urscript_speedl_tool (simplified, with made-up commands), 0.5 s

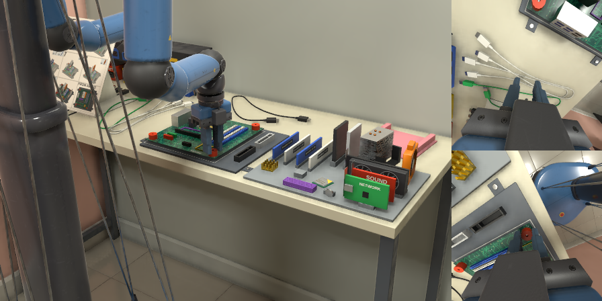R -51 628 1397, 0 100 0, -82 0 -57, 23. L -243 579 1738, 0 100 0, -36 0 -93, 29. Base. Camera 1489, -1 42 91, 100 3 0

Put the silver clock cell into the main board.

right: speedl(in_tool([0.000, 0.000, 0.000, 0.00, 0.00, 0.00]), a=5)
right: rq_move(151)
left: speedl(in_tool([0.000, 0.000, 0.000, 0.00, 0.00, 0.00]), a=5)
left: rq_move(175)
set_base([0.000, 0.000, 0.000])
